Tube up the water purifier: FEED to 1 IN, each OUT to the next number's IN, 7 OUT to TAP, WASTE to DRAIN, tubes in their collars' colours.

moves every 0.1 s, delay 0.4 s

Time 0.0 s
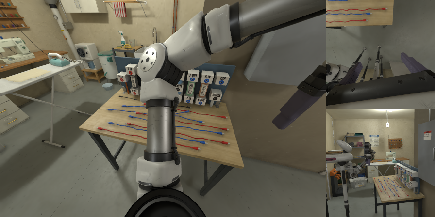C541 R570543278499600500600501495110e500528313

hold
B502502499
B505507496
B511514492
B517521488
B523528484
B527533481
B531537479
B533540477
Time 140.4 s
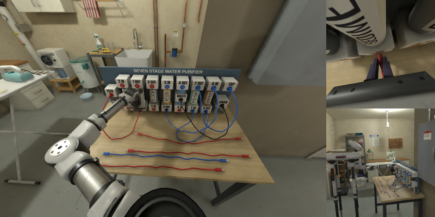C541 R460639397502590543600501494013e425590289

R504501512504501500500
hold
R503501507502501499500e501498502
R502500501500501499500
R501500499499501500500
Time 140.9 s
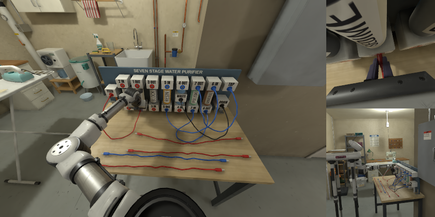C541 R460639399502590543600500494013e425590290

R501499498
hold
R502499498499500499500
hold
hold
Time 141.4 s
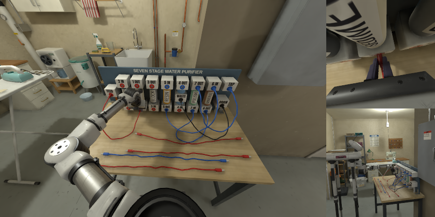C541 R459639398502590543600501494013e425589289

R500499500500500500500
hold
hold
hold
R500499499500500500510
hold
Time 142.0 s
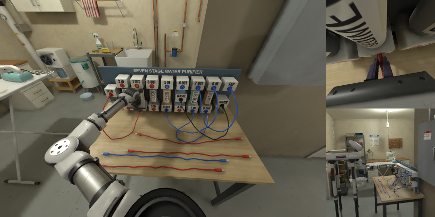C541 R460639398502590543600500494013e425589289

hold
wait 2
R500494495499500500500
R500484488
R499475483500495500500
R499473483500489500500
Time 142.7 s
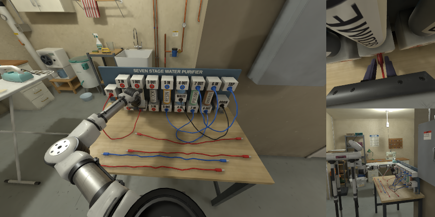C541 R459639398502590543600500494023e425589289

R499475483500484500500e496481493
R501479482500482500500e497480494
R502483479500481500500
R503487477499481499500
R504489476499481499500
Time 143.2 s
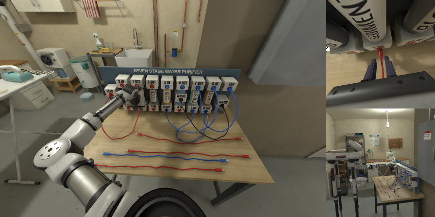C541 R459632393500590543600500498023e422585285

R504491476500481500500
R505494475500482501500e499489496
R506497474500482500500e499491496
R507501473500481500500e500493498
R507504474500481500500e500496499
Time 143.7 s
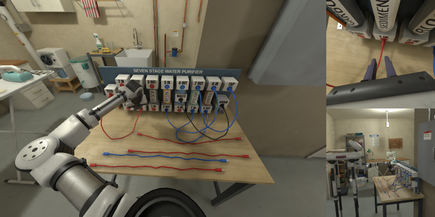C541 R460622382487591541595500530023e421578282

R507508475499481500500e501498502
R507510476499481499500e501502503
R507513477500481499500e501503503
R506516478500481500500
R504519480500481500500
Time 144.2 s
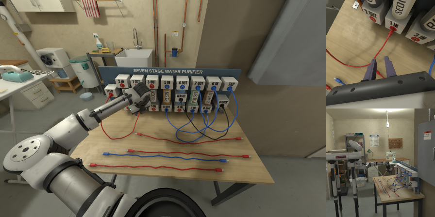C541 R463621368473590534578500562023e420574280

R503521482499481500500e503503507
R501523485499481500500e504494507
R499524488500482500500e504496507
R498522493500485500500e502503505
R497517497500490499500
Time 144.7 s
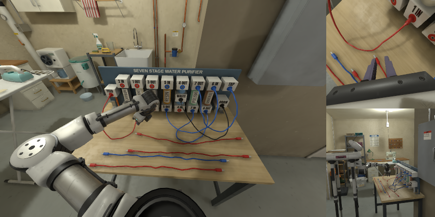C541 R466628356464590523553500585023e421576282

R498511499500495500500
R499504499500498500500
hold
hold
hold
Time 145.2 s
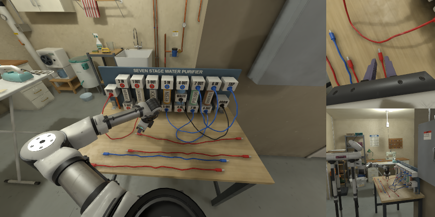C541 R466638351459591512528500596023e422576285

hold
R500500501
hold
R501500501
hold
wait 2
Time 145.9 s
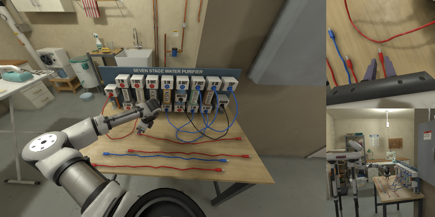C541 R465640351459591511526500596023e422577285

R496506500
R493512501
R494518501
R497520500
R499518500
R500513500
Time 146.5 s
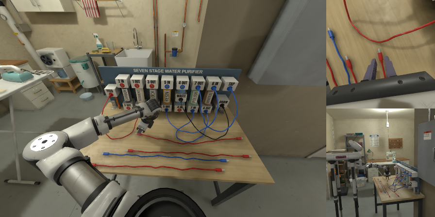C541 R465640351459591511526500596023e422577285

R501507500
R500503500
hold
R500501500
R500501500500500500477
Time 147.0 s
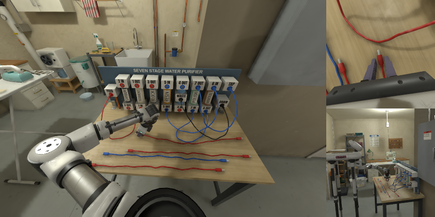C541 R463649351459591511526500596023e422582284

hold
hold
hold
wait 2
R500499501
R497490499e497490495
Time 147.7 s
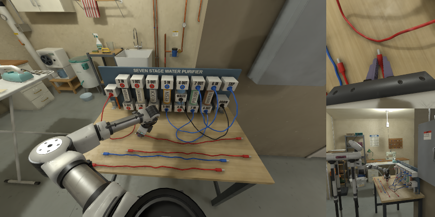C541 R463649351459590511526500596014e422583285

R493478496
R480467490
R467464486500501500500
R456466484500505500500e484479453
R452470484500510500500e485481446
R450474485500512500500e488484444
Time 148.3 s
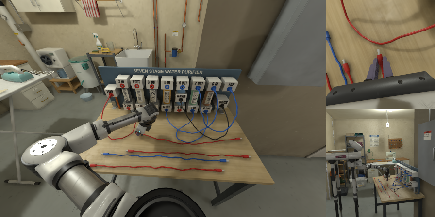C541 R462644350459591511526500596013e421580283

R449476485500512500500
R448479485500512500500
R448481485500512500500e497497449
R447483486500512500500e500498455
R446483486500512501500e502499460
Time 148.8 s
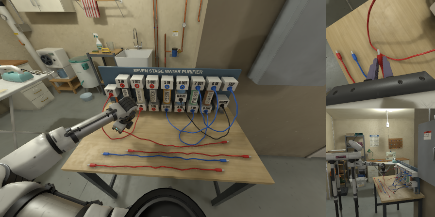C541 R441629343461591516537500593013e414571259

R446486487500512501500e503502466
R445487487500512501500e503505470
R445488489500512500500e503505477
R445487491500512500500e502504485
R446485497500512500500e500504496
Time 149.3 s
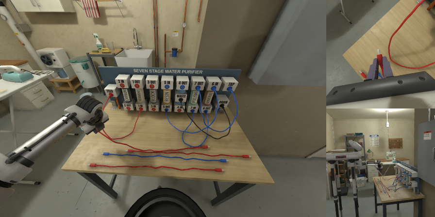C541 R412619335466591525558500582013e412569235

R450481506500512501500e498501509
R468475521500512501500e497495523
R490468534500512501500e497489535
R511465541500512501500e499484538
R523467543500512500500e501484538
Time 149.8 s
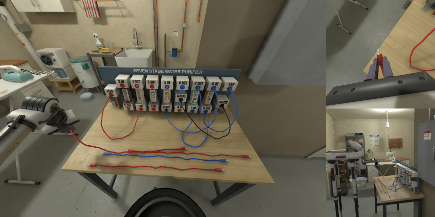C541 R384612332472591531574499568013e413571225

R531470542500512500500e503484536
R535472541500512500500e504487536
R537475540501512500500e505489534
R538477540501512500500e507488535
R540480539500512500500e509489535
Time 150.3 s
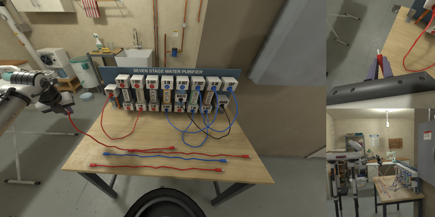C541 R384596350479591536586500551013e413566241

R542484539500512500500e510491536
R544490539500512500500e511494536
R545498537500512500500e510500534
R544511533500512500500e508506529
R541524528501512500500e505511524
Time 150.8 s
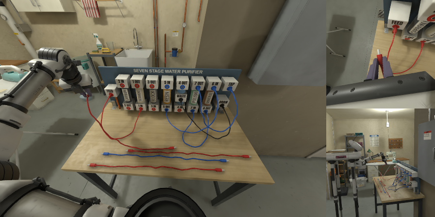C541 R401585368486591540594500533013e416559259

R534539520501512500500
R526548511500512500500
R517555504500512500500e493532498
R512557500500511500500e493531495
R507558498500507500500e494530495
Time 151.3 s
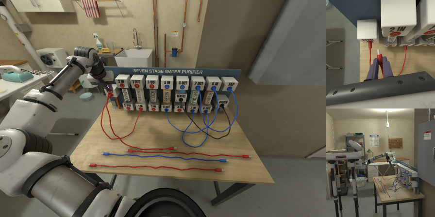C541 R425589387496590542599500510013e421560275

R505558499e496529496
R502558501e497530498
R500555504e500529501
R500542509e503520507
R501528512
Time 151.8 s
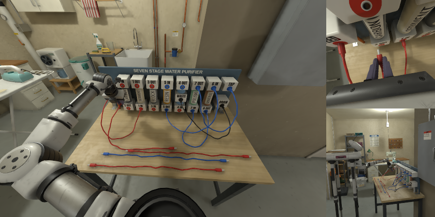C541 R433617388503590543600500493013e418575275

R501511510
R500503504
hold
hold
R503498504
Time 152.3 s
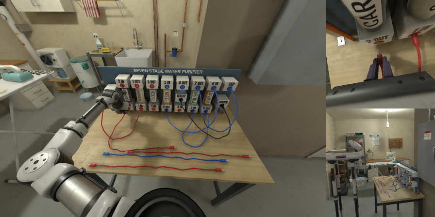C541 R434639392503591542600500493013e419587277

R506497508
R506499510
R503502509
R500502509
R501500509
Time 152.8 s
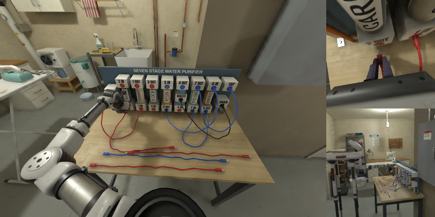C541 R434638393503590543600500493013e419588278

R501500510
R502500511502500500500
R502500511
R502501509503500500500
R503501510
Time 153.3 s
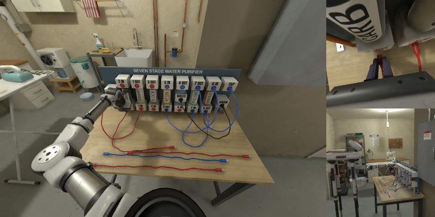C541 R435639397503591542600500493013e421588283

R503501511504500500500
R504501512
R504501513505500499500
R504501514
R505501515
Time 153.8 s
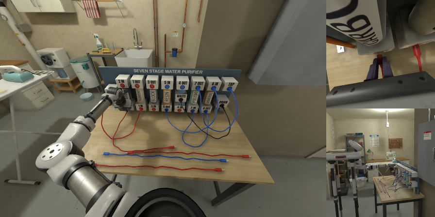C541 R436639399502591542600500494013e422588285

R505501514505501500500
hold
R503501507503501500500e500499500
R501500502500501500500e500496500
R500499499e499498499
R501499498500500499500e499500499
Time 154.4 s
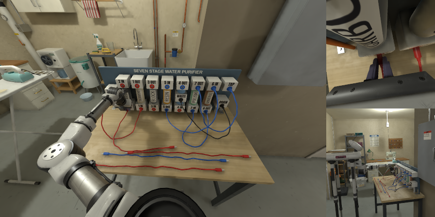C541 R436639400502590543600500494013e423589286

R501499498500500499500e499498499
Re500500500
hold
hold
R500499499500500500500
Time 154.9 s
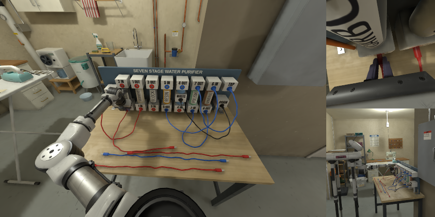C541 R435639399502590543600500494013e422588285

hold
hold
hold
R500500500
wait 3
R500500500500500500510
hold
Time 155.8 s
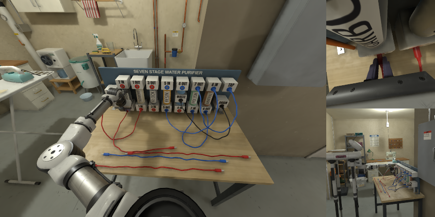C541 R435640400503590543600500494013e423589285

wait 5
R500493496
R500482490
R499467487
R499453487
R500444490500504500500e497471494
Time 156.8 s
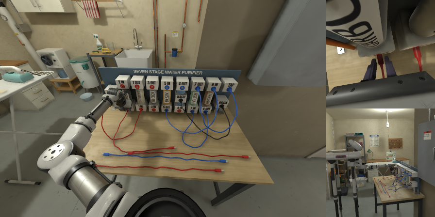C541 R435640400503590543600500494023e423589285

R502442492500508500500e499471496
R507447486500513500500e498475492
R514456474499517500500e495484485
R523467465499520500500e492491478
R533478461500521500500e491497476
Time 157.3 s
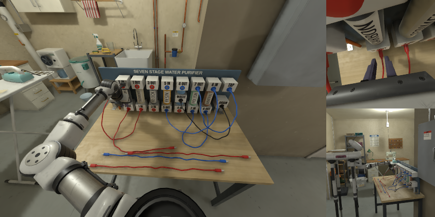C541 R435622394503590543600500492023e420581281

R541490460500521499500e491503476
R545499460499520499500e493506481
R546507462499520500500e494511484
R547514463500520500500e495516487
R547519465500521499500e496518490
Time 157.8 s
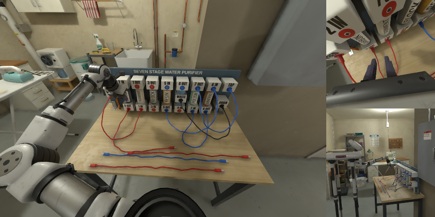C541 R444601381515590540593501464023e417573273

R545523466499521499500
R545526467499521500500
R544528468500520500500e499521497
R542529468500520500500e501519500
R541530469499520500500e501520502
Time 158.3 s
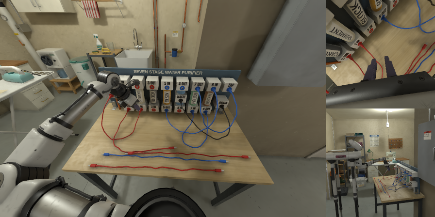C541 R467605362528590532575501434023e414579264

R541532469499520500500e502520504
R541534470500520499500e505521508
R540534471500520499500e506520510
R539535472500520500500
R532532477500517500500
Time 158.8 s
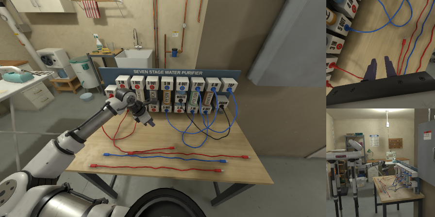C541 R489619345537591520547500412023e414589264

R522526485500512500500
R512517492500506500500
hold
hold
hold
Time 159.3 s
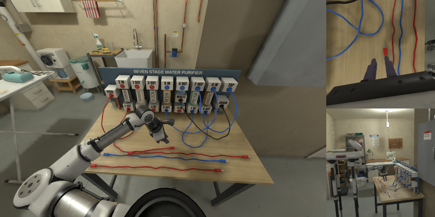C541 R508636330542591506514500401023e417599268

R500501500
R504506500499502500500
R507512499499503500500
R506518499
R503521499500501500500e501506499
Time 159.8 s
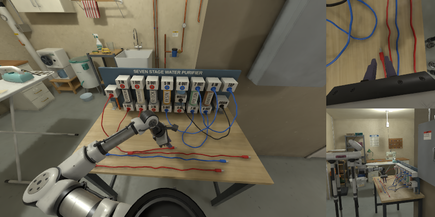C541 R511641328542591504509500400023e418602269

R501519499e501505498
R500514500
R500507500
hold
hold
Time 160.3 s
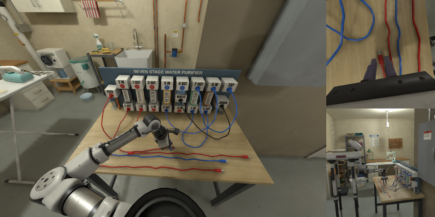C541 R514648328542591502506499400023e419605271

R500501500500500501477
hold
hold
R500501499
hold
hold
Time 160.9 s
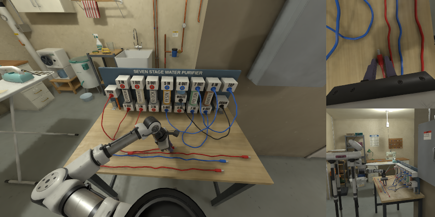C541 R514651328542591502506500400023e419606270

R499496500
R497488500500497500500
R494477502500492500500
R491470505500486500500
R488468510500482499500
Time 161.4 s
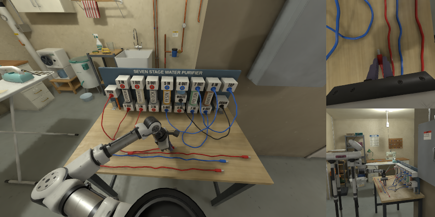C541 R514651328542591502506500400013e419606270

R486471515500480499500
R484474520500480500500e496482498
R483478523500480500500e497482500
R482482526500480500500
R482486529500480500500
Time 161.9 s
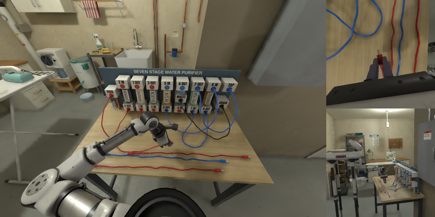C541 R510640330541591509523500403013e417601268

R482489531500480500500
R482493532500480500500
R482496533500480500500e501490508
R482498533501480501500
R482500533501480501500
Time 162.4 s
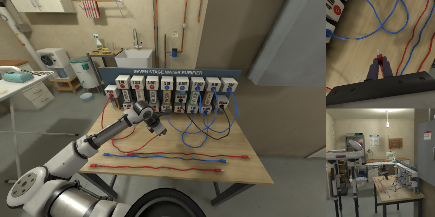C541 R502630340536591522552499415013e416594268

R483503533500480500500
R483506532500480500500
R483510531500480500500e505497513
R484513530501480500500
R486517529501480501500
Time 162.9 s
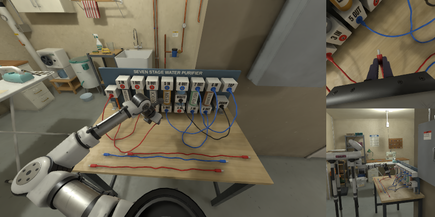C541 R493627357526591533579500438013e417590274

R489520528500480501500
R492520530500481500500
R495517530500485500500
R498512527e512502520
R500507520e508500513
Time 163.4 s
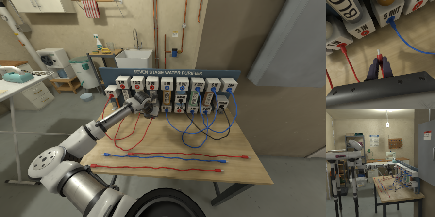C541 R484633375512591541596500473013e421590281

Re503499505
hold
R500500500
hold
R501499503
